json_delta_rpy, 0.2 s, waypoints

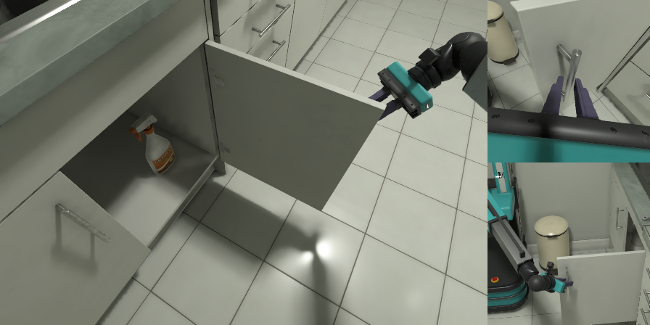R 563 501 546, -59 53 -61, 67 75 0, 25. Camera 53 502 1055, 46 28 -84, 51 -86 0

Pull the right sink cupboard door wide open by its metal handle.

{"arm": {"position": {"x": 10.9, "y": -8.6, "z": 11.9}}}
